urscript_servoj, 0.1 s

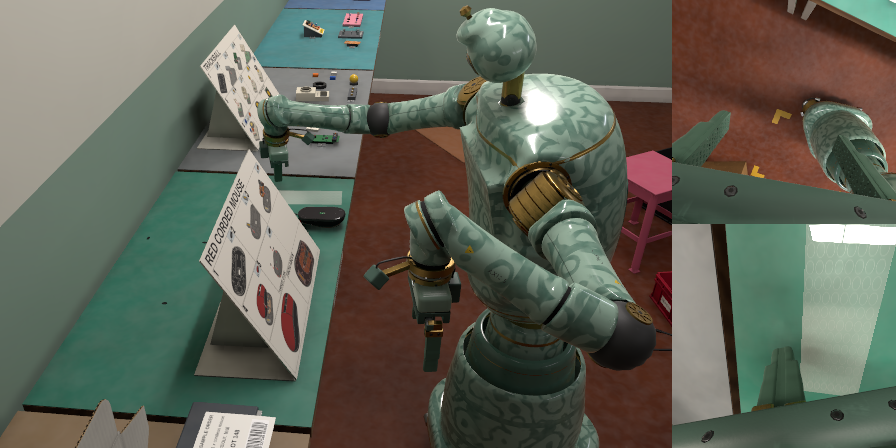R joints 70 40 -42 74 98 -135 58, 604 -399 36, 2 -18 -98, -15 97 -19, 0. L joints 143 97 -106 126 160 -147 91, 339 441 197, 0 0 -100, 0 -100 0, 110. Torso joints 226. Base. Camera 502 1223 903, -3 -85 -53, -100 4 -1
servoj([1.2190, 0.7014, -0.7336, 1.2882, 1.7058, -2.3581, 1.0039]) # right
rq_move(255) # right
servoj([2.5041, 1.6966, -1.8438, 2.1958, 2.8004, -2.5696, 1.5886]) # left
rq_move(0) # left
set_torso([0.226])
set_base([0.000, 0.000, 0.0000])

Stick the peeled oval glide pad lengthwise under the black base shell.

servoj([1.2013, 0.7046, -0.7286, 1.3787, 1.7282, -2.3684, 0.8100]) # right
servoj([2.5043, 1.6968, -1.8458, 2.1953, 2.7976, -2.5676, 1.5859]) # left
set_base([0.000, 0.000, 0.0007])
